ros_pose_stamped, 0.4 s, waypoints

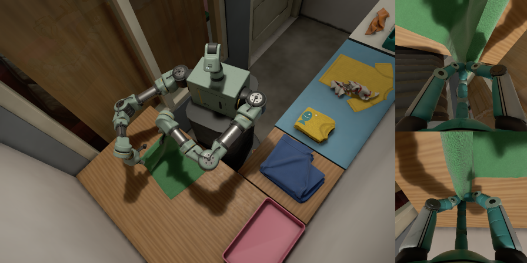R 539 -278 961, -5 -13 -99, 79 60 -12, 1, tips 0 -8 145, 15 7 145, 0 1 145. L 312 -178 1016, -12 -26 -96, 63 -77 13, 4, tips 0 19 144, 5 3 146, -5 2 146. Base. Camera 674 439 2204, -32 -35 -88, -50 85 -16
right_pose: {position: {x: 0.5394, y: -0.2776, z: 0.9612}, orientation: {x: 0.443, y: 0.894, z: -0.069, w: 0.004}}
right_gripper: {position: 0.0009}
right_thumb: {thumb_x: 0.0000, thumb_y: -0.0080, thumb_z: 0.1450}
right_index: {index_x: 0.0147, index_y: 0.0066, index_z: 0.1448}
right_middle: {middle_x: -0.0001, middle_y: 0.0014, middle_z: 0.1446}
left_pose: {position: {x: 0.3123, y: -0.1785, z: 1.0157}, orientation: {x: 0.935, y: 0.324, z: -0.098, w: 0.103}}
left_gripper: {position: 0.0040}
left_thumb: {thumb_x: 0.0000, thumb_y: 0.0192, thumb_z: 0.1440}
left_index: {index_x: 0.0046, index_y: 0.0034, index_z: 0.1464}
left_middle: {middle_x: -0.0046, middle_y: 0.0020, middle_z: 0.1460}
base: {forward: 0.0000, left: 0.0000, turn_left: 0.000}

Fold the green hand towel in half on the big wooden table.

right_pose: {position: {x: 0.5439, y: -0.2645, z: 0.9442}, orientation: {x: 0.443, y: 0.893, z: -0.073, w: 0.002}}
right_gripper: {position: 0.0271}
right_thumb: {thumb_x: 0.0000, thumb_y: 0.0160, thumb_z: 0.1288}
right_index: {index_x: -0.0160, index_y: -0.0095, index_z: 0.1216}
right_middle: {middle_x: 0.0270, middle_y: -0.0156, middle_z: 0.1175}
left_pose: {position: {x: 0.3200, y: -0.1549, z: 1.0004}, orientation: {x: 0.935, y: 0.324, z: -0.101, w: 0.106}}
left_gripper: {position: 0.0303}
left_thumb: {thumb_x: 0.0000, thumb_y: -0.0011, thumb_z: 0.1332}
left_index: {index_x: -0.0304, index_y: 0.0174, index_z: 0.1144}
left_middle: {middle_x: 0.0285, middle_y: 0.0163, middle_z: 0.1151}
base: {forward: -0.0002, left: 0.0003, turn_left: 0.000}
